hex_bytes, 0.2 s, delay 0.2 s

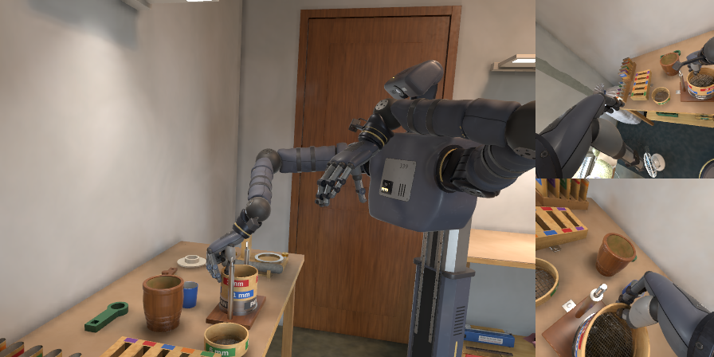R -117 421 1047, 2 100 -7, -100 1 -8, 0, tips 14 36 124, 23 48 125, 7 51 125, -10 43 56, -22 42 51. L 175 145 853, 0 100 0, 91 0 42, 96, tips 15 12 123, 21 -106 124, 4 -106 125, -13 -107 122, -28 -104 102. Base. Camera 528, 1 12 99, 100 -4 0

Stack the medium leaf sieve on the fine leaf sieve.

7FA7FF7DD800800800CEF80B7787FF8018BA7FC8028A17FF8057FA81C7FB7F3835800800800800800800000800800800800800800800800800800800800800800800800800800
